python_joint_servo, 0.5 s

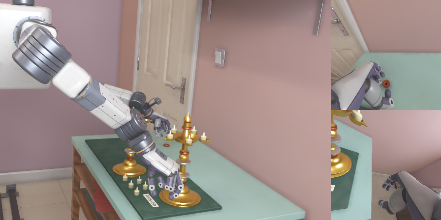R joints 79 98 -118 116 24 -40 87, 378 -521 933, 0 0 -100, 86 -50 0, 34, tips 15 22 124, 24 71 125, 6 72 126, -10 40 66, -21 39 60. L joints 41 25 -54 64 17 -43 83, 706 185 852, 22 -38 -90, -86 -50 0, 23, tips 16 -20 106, 17 -73 107, 7 -44 74, -10 -40 67, -21 -39 60. Torso joints 824. Base. Camera -83 -1474 1440, 41 88 -24, 91 -40 8
right.servo_j([1.373, 1.713, -2.067, 2.018, 0.422, -0.702, 1.517])
right.gripper.move(0.034)
right.move_thumb(0.015, 0.022, 0.124)
right.move_index(0.024, 0.071, 0.125)
right.move_middle(0.006, 0.072, 0.126)
right.move_ring(-0.010, 0.040, 0.066)
right.move_little(-0.021, 0.039, 0.060)
left.servo_j([0.717, 0.438, -0.949, 1.114, 0.303, -0.745, 1.457])
left.gripper.move(0.023)
left.move_thumb(0.016, -0.020, 0.106)
left.move_index(0.017, -0.073, 0.107)
left.move_middle(0.007, -0.044, 0.074)
left.move_ring(-0.010, -0.040, 0.067)
left.move_little(-0.021, -0.039, 0.060)
torso.move(0.824)
base.move(0.000, 0.000, 0.000)

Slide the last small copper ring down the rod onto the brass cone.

right.servo_j([1.373, 1.713, -2.067, 2.017, 0.422, -0.702, 1.517])
right.move_thumb(0.015, 0.022, 0.125)
right.move_index(0.024, 0.072, 0.125)
left.servo_j([0.727, 0.408, -0.951, 1.026, 0.308, -0.688, 1.435])
left.move_little(-0.021, -0.038, 0.059)
